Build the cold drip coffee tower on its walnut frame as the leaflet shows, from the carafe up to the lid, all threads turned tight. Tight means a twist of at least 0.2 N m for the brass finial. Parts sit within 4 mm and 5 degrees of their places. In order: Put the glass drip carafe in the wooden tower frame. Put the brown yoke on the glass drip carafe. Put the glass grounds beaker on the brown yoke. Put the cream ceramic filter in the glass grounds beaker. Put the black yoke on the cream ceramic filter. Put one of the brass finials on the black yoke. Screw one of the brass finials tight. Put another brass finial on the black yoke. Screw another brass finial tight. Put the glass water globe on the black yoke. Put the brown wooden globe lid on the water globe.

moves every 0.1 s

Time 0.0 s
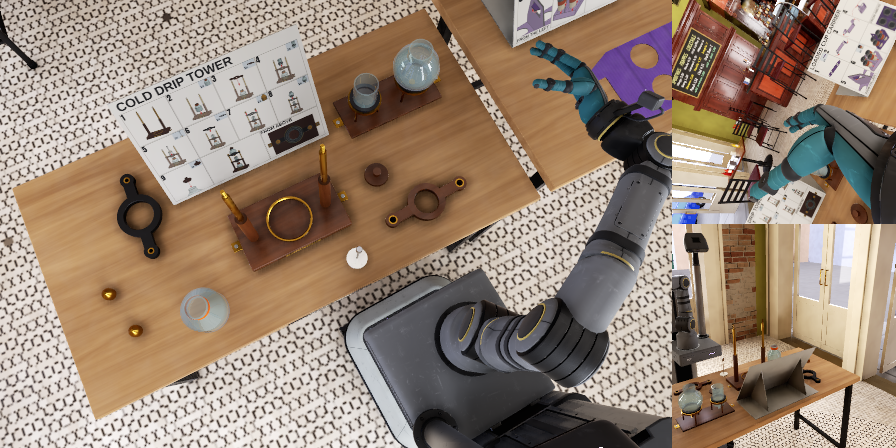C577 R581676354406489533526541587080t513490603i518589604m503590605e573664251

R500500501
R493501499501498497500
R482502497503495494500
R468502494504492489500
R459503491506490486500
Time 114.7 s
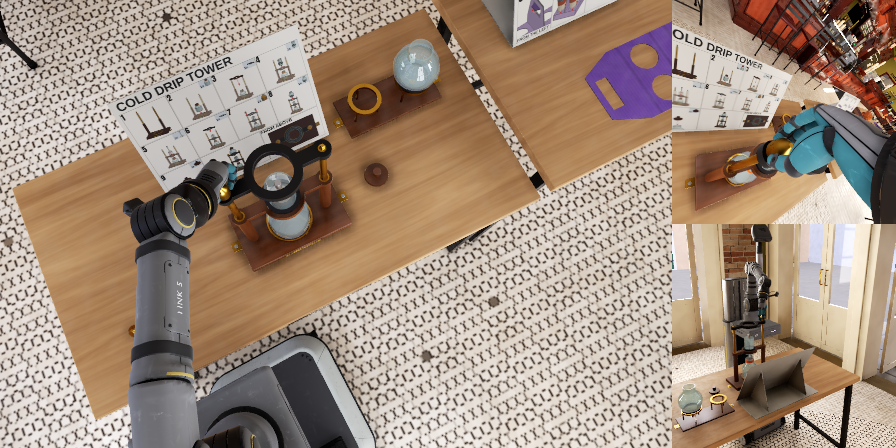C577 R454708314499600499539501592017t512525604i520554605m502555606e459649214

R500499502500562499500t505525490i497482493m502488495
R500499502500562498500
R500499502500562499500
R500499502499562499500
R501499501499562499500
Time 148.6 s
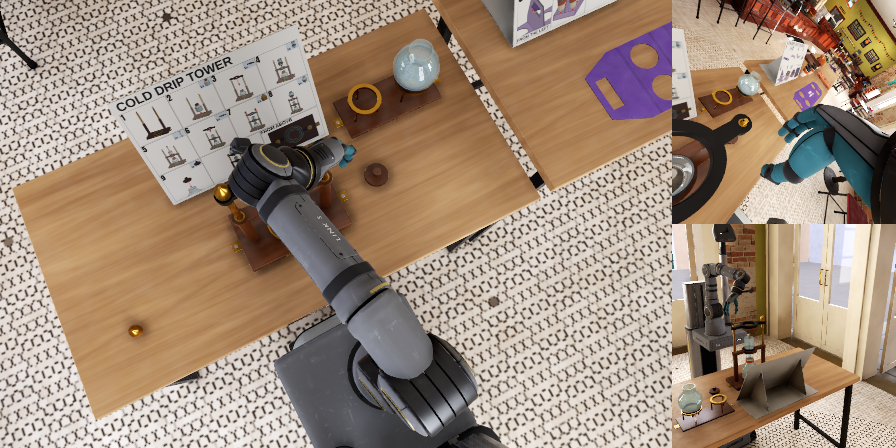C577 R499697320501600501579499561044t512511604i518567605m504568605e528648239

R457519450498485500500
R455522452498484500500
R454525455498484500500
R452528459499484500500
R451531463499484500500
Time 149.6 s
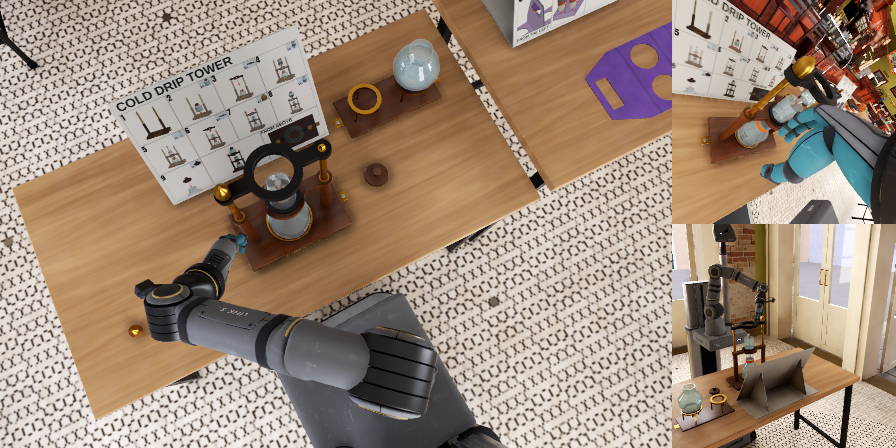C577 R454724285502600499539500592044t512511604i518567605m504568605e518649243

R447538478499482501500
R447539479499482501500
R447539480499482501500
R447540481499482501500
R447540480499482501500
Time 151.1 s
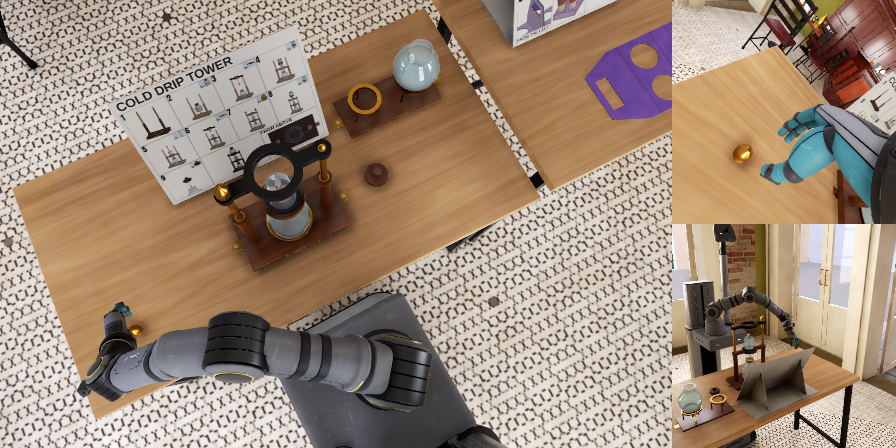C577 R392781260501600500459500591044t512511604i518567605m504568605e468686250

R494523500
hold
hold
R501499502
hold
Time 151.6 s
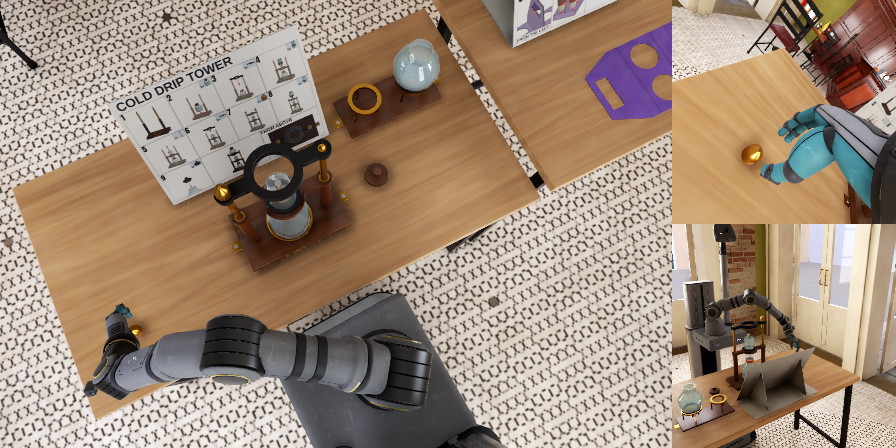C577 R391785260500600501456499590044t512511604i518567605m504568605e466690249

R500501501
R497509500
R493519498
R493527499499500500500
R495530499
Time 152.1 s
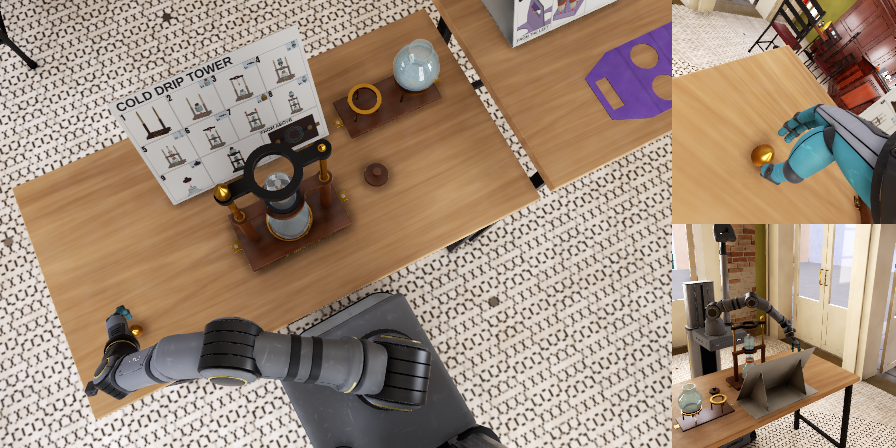C577 R389792260500600500456500590044t512511604i518567605m504568605e465695248

R499526500
R500520500
R501511501
R501505501
hold
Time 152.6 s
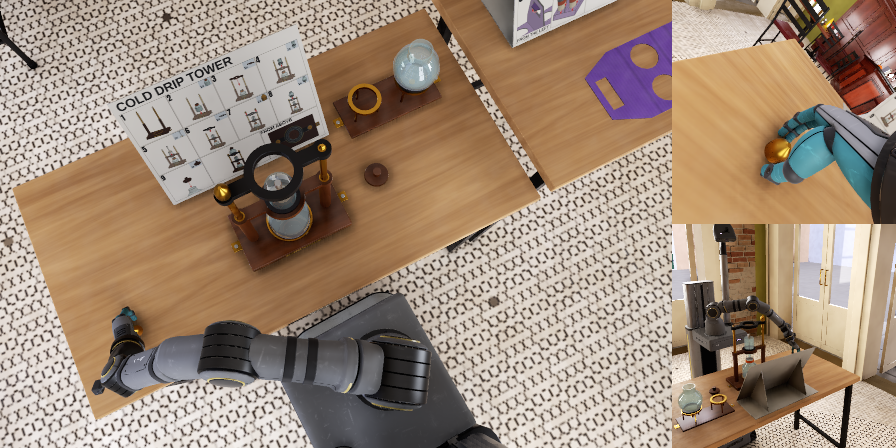C577 R389799260500600500456500590044t512511604i518567605m504568605e463702248

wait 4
R501499501
hold
hold
hold
Rt502512500i500495501m500494501
Rt501512500i501493500m499493500
Rt501512500i501491499m499490498
Rt501512499i501490498m500490497
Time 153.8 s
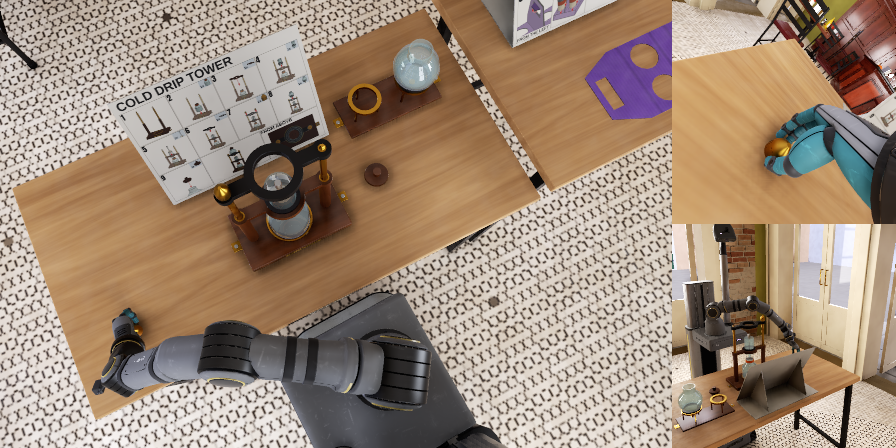C577 R389799260500600500456500590024t514522605i519560605m503559605e463702248

Rt501512499i500491499m500491497
Rt501514498i500492499m501492498
Rt501516496i499492499m501492497
Rt500516496i499492498m501492497
Rt499517496
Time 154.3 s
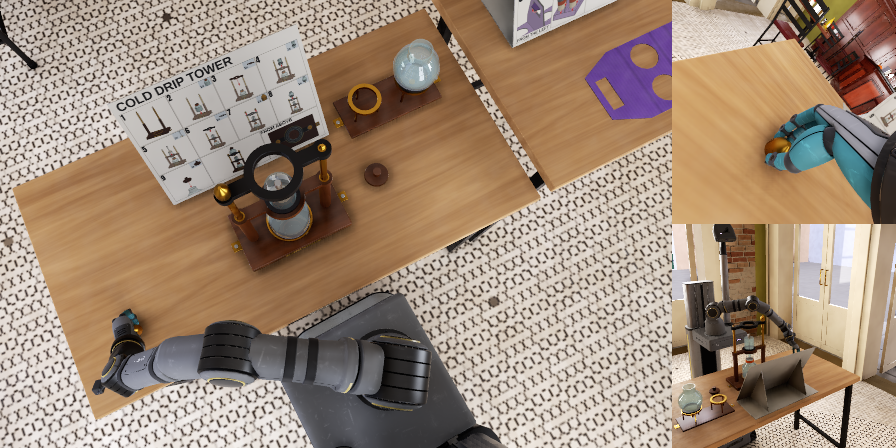C577 R389799260500600500456500590018t514525605i519557605m503556604e463702248

Rt498517496
hold
hold
hold
R501492501
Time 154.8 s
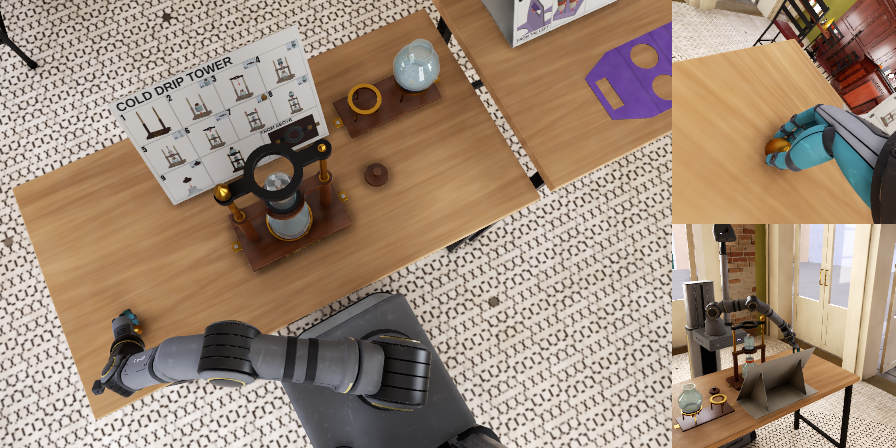C577 R389798260500600500456500590018t513525606i519556605m503556604e463702248

R501484501
R501478501
R501479501
R500485500
R500492500
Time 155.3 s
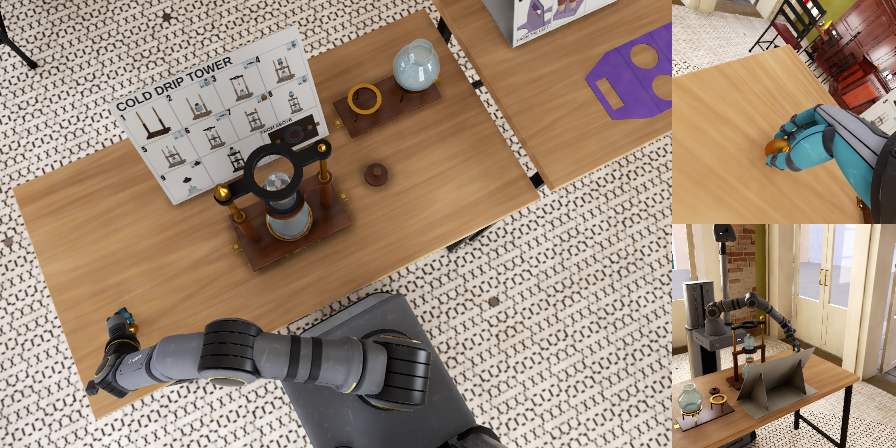C577 R389791260500600500456500590018t512525606i519556605m503556604e464696248

hold
hold
R503487502e503491505
R506473504e508479508
R512455510
R519446514
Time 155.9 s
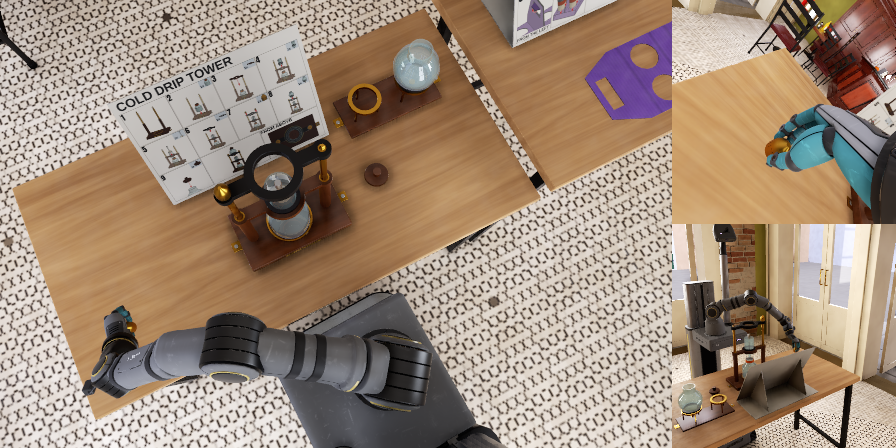C577 R390784261500600500456500590018t512525606i519556605m503556604e467690250

R525441519
R529441522
R532442525
R533443526500501499500
R534444527
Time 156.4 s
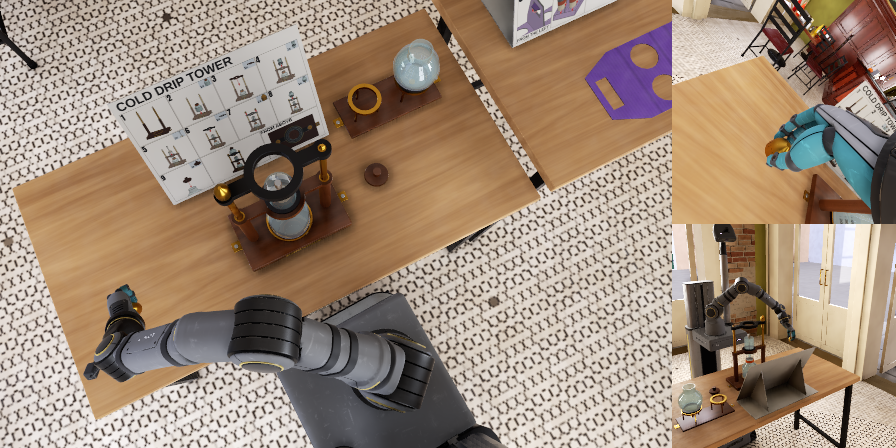C577 R401761269499600500456500590018t512525606i519556605m503556604e482668254

R534445528
R535445529500502499500
R535445529
R535446529
R535446530500501500500
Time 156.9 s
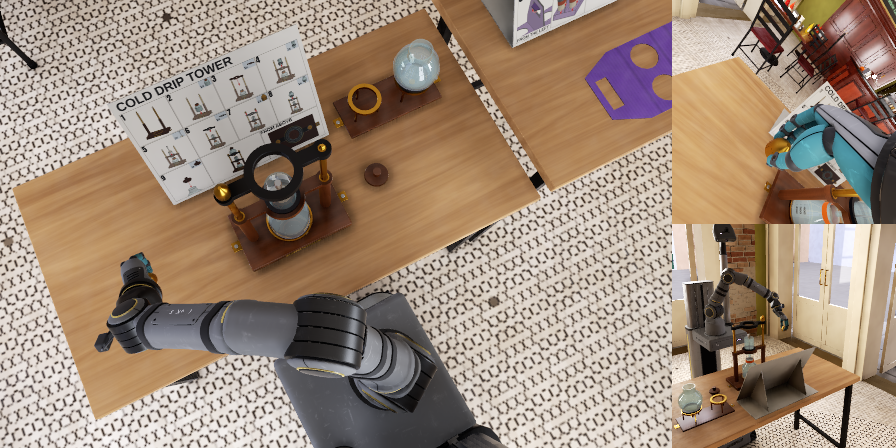C577 R417735281500600500458500591018t512525606i519556605m503556604e502654252

R535446531500502500500
R535446531
R535447532500502499500
R536449532500502499500
R537450533
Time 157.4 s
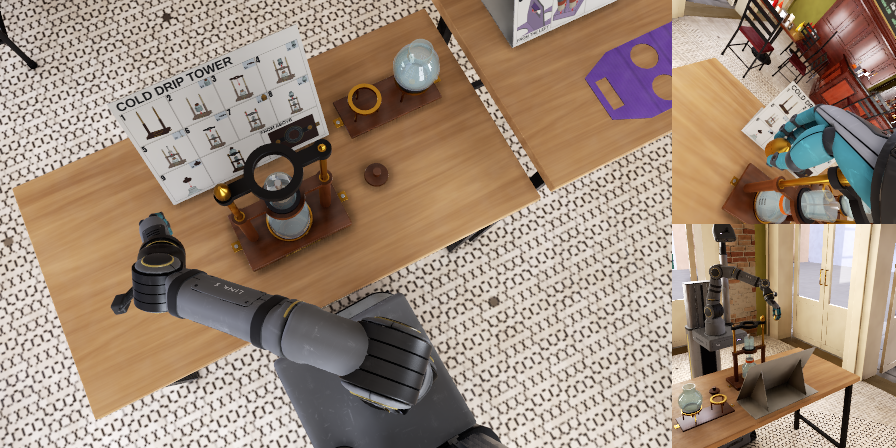C577 R431715293500600500459500591018t512525606i519556605m503556604e518649244

R539452534500503500500
R541456535
R544460536500503500500
R548466537
R552471537500503499500
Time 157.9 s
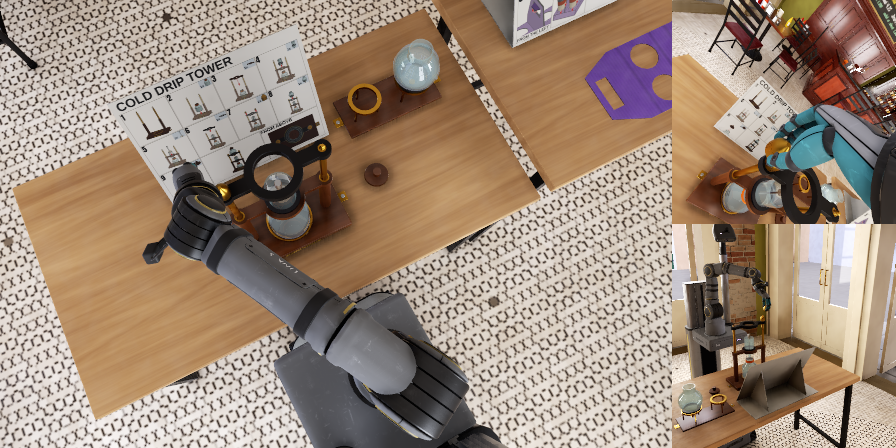C577 R451694309499600500463500593018t512525606i519556605m503556604e526648238

R555478537500503499500
R557485536500503499500
R559493536500503500500
R560499534500503500500
R561506533500503500500
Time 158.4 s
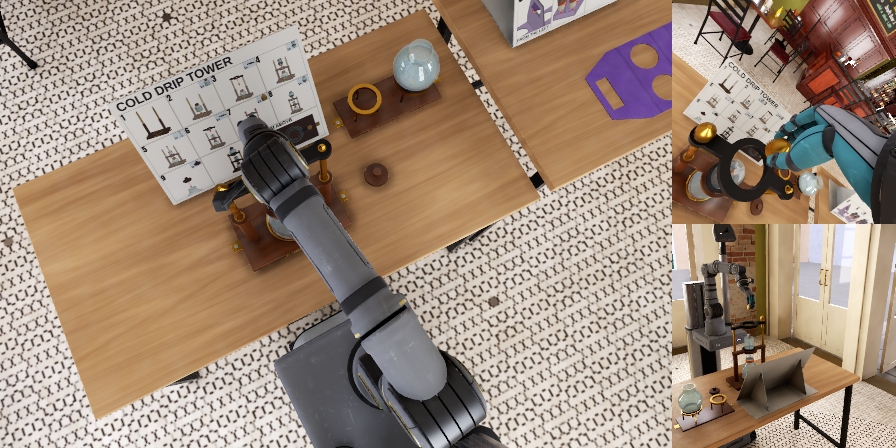C577 R473688322500600500466500594018t511525606i519556605m503556604e530648235

R560512532500503500500
R555522529500504500500
R547530525
R531534516500503499500
R517531509
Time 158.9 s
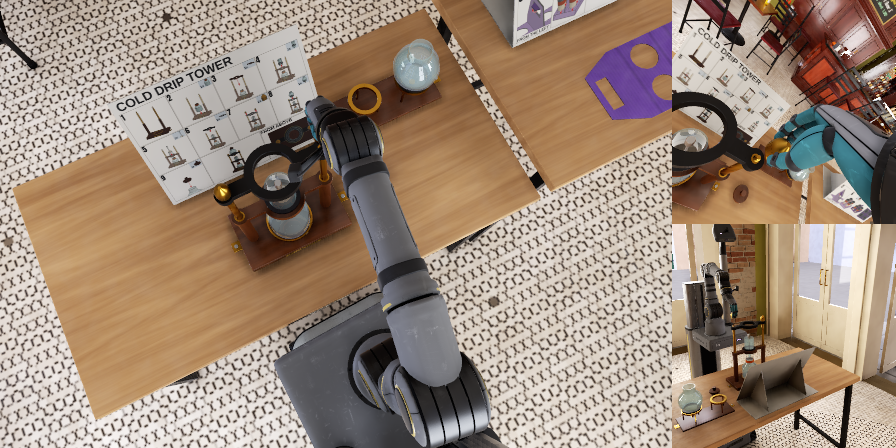C577 R498698335499600500471500596018t511525606i519556605m503556604e531648236

R506521503
hold
hold
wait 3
R500500501
R499501501
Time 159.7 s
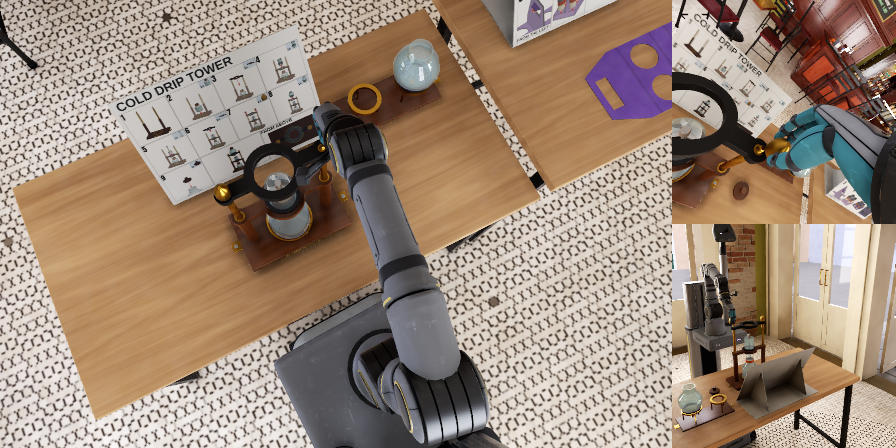C577 R500703335500600500472500596018t511525606i519556605m503556604e531648236

hold
hold
hold
R498501500499500500500
R496502499497500499500
R495503498496500499500
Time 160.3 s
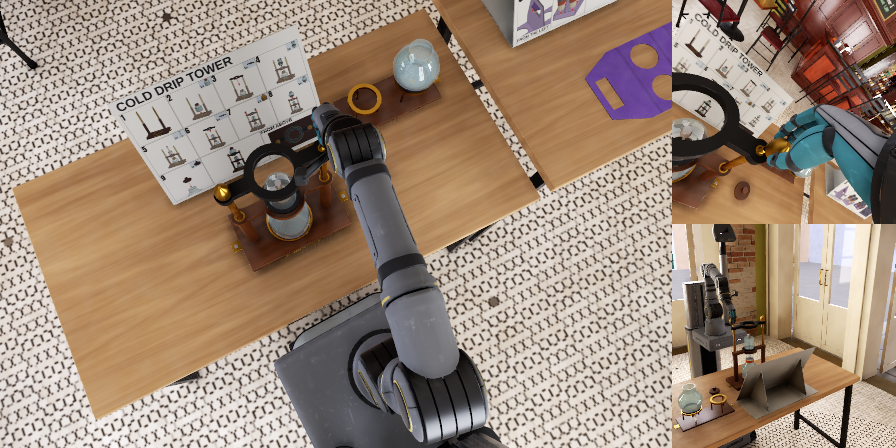C577 R499704335500600499472501596018t511525606i519556605m503556604e531648237

R495503498
R496502499498500500500
hold
hold
hold
